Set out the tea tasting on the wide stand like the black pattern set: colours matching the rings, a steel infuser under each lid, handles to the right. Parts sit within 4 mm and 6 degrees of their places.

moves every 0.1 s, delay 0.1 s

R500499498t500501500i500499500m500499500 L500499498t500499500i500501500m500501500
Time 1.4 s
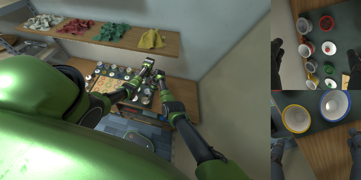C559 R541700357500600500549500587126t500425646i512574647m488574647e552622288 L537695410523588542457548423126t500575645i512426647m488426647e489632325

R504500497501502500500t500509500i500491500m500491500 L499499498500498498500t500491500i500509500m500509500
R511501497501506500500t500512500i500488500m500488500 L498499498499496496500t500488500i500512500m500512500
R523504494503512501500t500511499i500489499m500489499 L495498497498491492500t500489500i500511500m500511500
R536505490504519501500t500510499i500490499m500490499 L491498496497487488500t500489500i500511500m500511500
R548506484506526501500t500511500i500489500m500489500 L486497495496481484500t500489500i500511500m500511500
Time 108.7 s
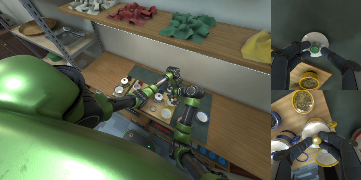C559 R574669324502600497567497426010t500486645i512513646m488513646e562653240 L589686365500600500600500490021t500519645i512481646m488482646e505633311

hold
hold
Rt500503499i500497499m500497499 Lt500495500i500504501m500506500
Rt500500501i500500501m500500501 L500500499
Rt500498500i500502500m500502500 Lt500495500i500504500m500506500
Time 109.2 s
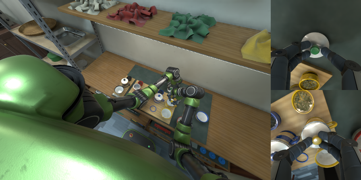C559 R574669324502600497567497426010t500486645i512513646m488513646e562653240 L589687365500600500600500490018t500518646i512482647m488484647e505633311

Rt500497500i500503500m500503500 Lt500495500i500506500m500506500
Rt500496499i500504499m500504499 Lt500499500i500506500m500501500
R500498499t500494500i500507500m500507500 L499498499i500506500m500501499
R500492499 L499491499t500496498i500502498m500505498
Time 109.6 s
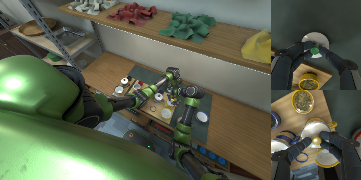C559 R574669324502600497567497426018t500482645i512516646m488516646e562653240 L589687365500600500600500490012t500515646i512487648m488487648e506633311

R501485500 L498482499t500493498i500502498m500506498
R510482502500502500500t500498500m500502500 L494467498
R522482505500504500500 L486455496t500494498i500503499
R540486510501509500500m500501500 L472450493500499500500
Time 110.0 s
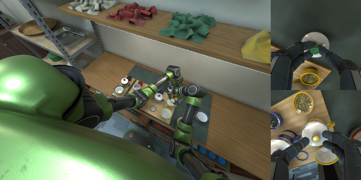C559 R576665324502600497567497425027t500478645i512521647m488521647e562653241 L588681365500600500600500490010t500514646i512486647m488487647e505633310

R555490514501513501500 L457451489500498500500
R567493517501517501500 L443460485500497500500t500494498i500505498m500506498
R574496519501520501500 L433471482500497501500m500507498
R576498520501522500500 L426482480499496501500t500493497
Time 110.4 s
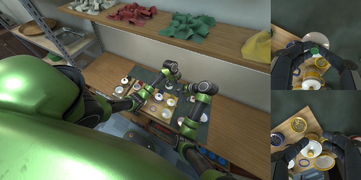C559 R593662329500600498556498417028t500477645i512521647m488522647e568650247 L576666362501600501600499492010t500514646i512487647m488487647e499638308

R577502520502522499500 L423490479499496501500
R576508519502522499500 L422496479499495501500
R574516518502520499500 L422498480m500507497
R564526516501516499500 L426500481500496501500
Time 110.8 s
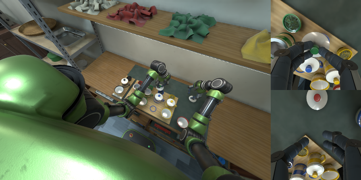C559 R617663335499600499535499406028t500477645i512521647m488522647e579645254 L552663356501600500600499497009t500513645i512487647m488487647e486647300

R552535513501512499500 L432501482500497501500
R534537508 L446503485
R519533504501504499500 L461505489499498501500
R508522501 L477505493
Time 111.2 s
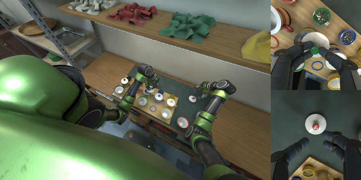C559 R633673339499600500523500403028t500477645i512522647m488522647e586641257 L532664351500600501600500500009t500513645i512487646m488488647e473653291

hold
L496501498500500500500
hold
hold
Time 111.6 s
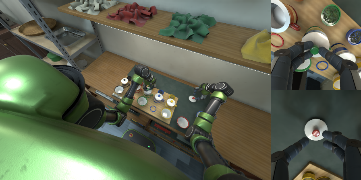C559 R634678340500600500521500402028t500477645i512522647m488522647e586641256 L528665350500600500600500501009t500513645i512487646m488488647e470654289

hold
R499505500t500503500i500498500m500497500 L499501499498500501500
R499512501t500502500m500498500 L499503499496500503500
R499519501i500498500m500498500 L499506500
R499521501t500502500i500498500m500498500 L499508500
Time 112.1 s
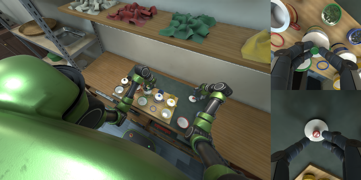C559 R634680340500600500522500402024t500479645i512520646m488520647e586642256 L528665350499600498600501501009t500513645i512487646m488488647e470654289

R499519500t500505499i500496499m500496499 L500509499
R499515499t500501500i500499500m500499500 L499510499
R499509499i500501500m500501500
Rt500498501 L499504499
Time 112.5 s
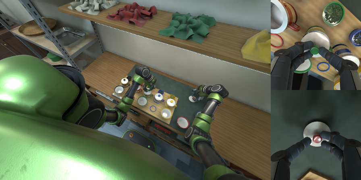C559 R634686340500600500522500402019t500482645i512518646m488518646e585642255 L528668350497600496600503500009t500513645i512487646m488488647e470654289

hold
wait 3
Rt500504500i500496500m500496500 Lt500496499i500504499m500505499
Rt500505500 Lt500498500i500501500m500502500
Rt500505500i500496500m500496500 Lt500501500i500499500m500499500
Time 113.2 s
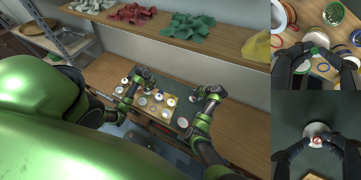C559 R634687340500600500522500402021t500481646i512519646m488519646e585642256 L528669350497600497600503500010t500514645i512487646m488488647e470654289

Rt500505500i500495500m500495500 Lt500502500i500498500m500498500
Rt500505500 Lt500503500i500497500m500497500
R500498499t500501500i500501500m500495500 L499499499t500504500i500495500m500496500
R499490499t500503498i500498499m500499499 L499494499t500512500i500487500m500486499
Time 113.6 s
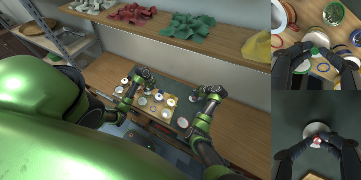C559 R634687340500600500522500402011t500486646i512515647m488514647e585642256 L528669350497600497600503500014t500516646i512485647m488485647e470654289

R498479499t500506497i500495498m500497498 L499488500t500519500i500481500m500480499
R494461500500499500500 L496483502t500524500i500476500m500475500
R486446501500498500500t500504499 L491480504t500526500i500474500m500474500
R472436504500496500500 L480482510502500500500t500524500i500476500m500476500
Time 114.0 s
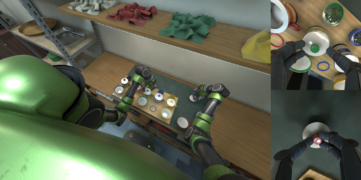C559 R634682340500600500522500402010t500487645i512515647m488514646e585642256 L528667350497600497600503500051t500534646i512467647m488467647e471654290

R457435506500493500500 L469484516503500500500
R441443509500489500500t500505498m500496499 L458488522504500500500
R429455511500486500500t500506498 L450490526505500499500
R421469513499484500500i500495499 L446493529506500499500
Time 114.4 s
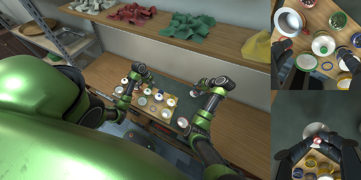C559 R623663342501600501528501404010t500487645i512514646m488513646e583641259 L520661355498600499600502501097t500557646i512444647m488444647e470653292

R416481514499482501500i500494498 L443495530506500500500
R414489514499480501500 L443497531507500500500
R414495514500478501500 L443498531507500500500
R414498513500477500500 L443499531508500500500
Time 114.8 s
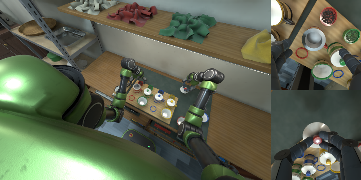C559 R598655347501600500545500411010t500487645i512514647m488513646e575642262 L504660364499600505600501501098t500558646i512443647m488443647e466653294

R414499513500477500500 L443499530508500500500
R414499513500477501500 L443499530508500501500
R414499514500477501500 L443499530508500500500
R414499514500477501500 L443499530508499500500
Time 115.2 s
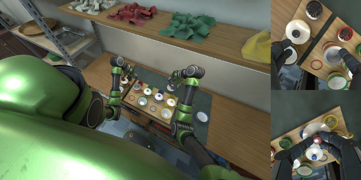C559 R572654352501600500566499424010t500487645i512514647m488513646e566642265 L486660374499599513600501501098t500558646i512443647m488443647e461653296

R414499514500477501500 L443500530508499500500
R414500513501477501500 L444499530508499500500
R414501513501478501500 L444500530507500500500
R414504513501480500500 L444500530507500501500
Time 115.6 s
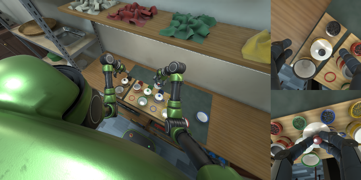C559 R545654356500600500582500443010t500487645i512514647m488513646e557639270 L469660385500598521600500501098t500558646i512443647m488443647e456652300

R416507513500482500500 L446500529506500501500
R421513512500484500500 L450501526506500501500
R429519510500487501500 L457501523505500500500
R447523507501490501500 L467502517
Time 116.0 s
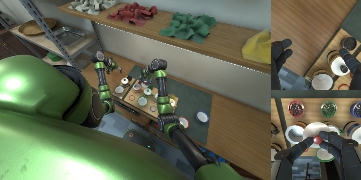C559 R519656361501600500592499461010t500487645i512514647m488513646e546635276 L452660394500596528600500501098t500558646i512443647m488443647e451649305

R466524504 L477501512
R484518501 L487501506
hold
R499503499
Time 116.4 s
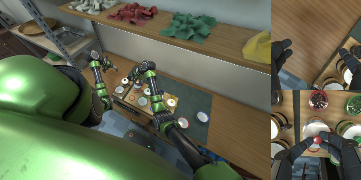C559 R505664363500600500595500470010t500487645i512514647m488513646e541633277 L443661399500595530600500501098t500558646i512443647m488443647e447647308

hold
hold
hold
hold
R501499498 L501499498
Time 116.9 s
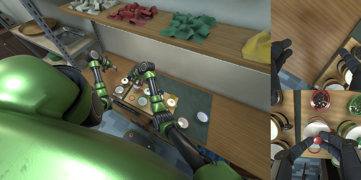C559 R504665364500600501595500470010t500487645i512514647m488513646e540633277 L442661400500595530600500501098t500558646i512443647m488443647e447647309

R502499498 L502499498
hold
hold
L501498498
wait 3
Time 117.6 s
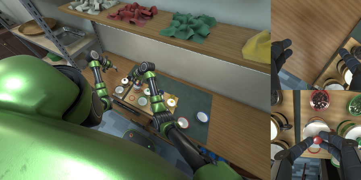C559 R505665363500600501595500470010t500487645i512514647m488513646e541633277 L443661400500595530600500501098t500558646i512443647m488443647e447647309

R499500498500500498500
R498502498500500496500
R498505498500500496500
R499507499
R500508499
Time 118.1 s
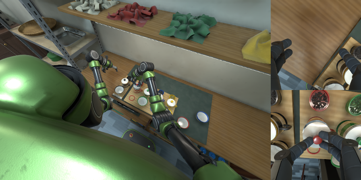C559 R504666363503600500595497470010t500487645i512514647m488513646e540633277 L443661400500595530600500501098t500558646i512443647m488443647e447647309

R501508499
hold
hold
hold
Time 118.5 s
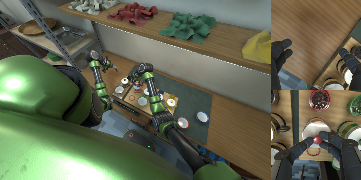C559 R504668363504600500595496470010t500487645i512514647m488513646e540633276 L443661400500595530600500501098t500558646i512443647m488443647e447647309

R500500498
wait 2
Rt500504499i500495499
Rt500501500i500498500m500499500
Rt500499500i500501500m500501500
Rt500498500i500502500m500502500 L501499498
Rt500497500i500504500m500504500 L507496494501500500500
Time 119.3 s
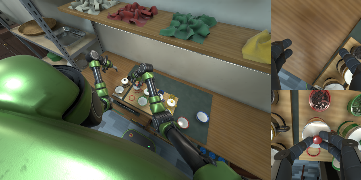C559 R504669363504600500595496470012t500486646i512515647m488514647e540633276 L443661400500595530600500501098t500558646i512443647m488443647e447647309

R501498499t500496500i500505500m500505500 L515492488
R501490499t500488500i500512500m500512500 L529490477502502500500
R503482497t500480500i500518500m500519500 L543490466502503499500
R513479492501502500500t500475500i500524500m500524500 L556493456501505499500
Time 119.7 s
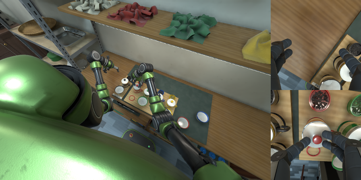C559 R504668363504600500595496470029t500477646i512523647m488523647e540633276 L448659396500595532600500500098t500558646i512443647m488443647e449649306

R527481485501505500500t500473500i500526500m500527500 L564494450500506499500
R547486475501509500500t500476499i500523499m500524499 L568496447499508499500
R563491467501512500500i500515499m500515499 L570497445498509499500
R574495461502515499500 L570499445497510500500
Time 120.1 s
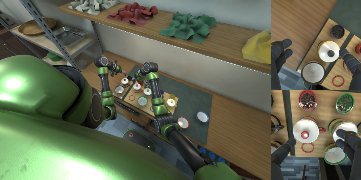C559 R513662359504600501593497464089t500446646i512552647m488552647e542636274 L467658381503595532600499494098t500558646i512443647m488443647e455653295

R578498458502518499500m500503500 L570499445497511501500
R579499457502520499500 L570499446496512501500
R580499457502521499500 L569499446496513501500
R580499457502522498500 L569499447496513501500
